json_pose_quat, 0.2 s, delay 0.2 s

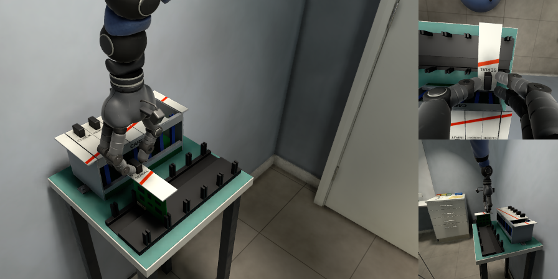R 734 69 146, 0 2 -100, 6 100 3, 23, tips 0 -24 177, 15 22 178, -15 22 178. Camera 275 429 652, 46 -63 -62, -79 -62 4
{"arm": {"position": [0.734, 0.069, 0.146], "rotation": [0.002, 0.028, 1.000, 0.013], "gripper": 0.023, "thumb": [0.000, -0.024, 0.177], "index": [0.015, 0.022, 0.178], "middle": [-0.015, 0.022, 0.178]}}

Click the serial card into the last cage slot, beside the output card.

{"arm": {"position": [0.735, 0.069, 0.145], "gripper": 0.015, "thumb": [0.000, -0.019, 0.177], "index": [0.015, 0.018, 0.179], "middle": [-0.015, 0.018, 0.178]}}
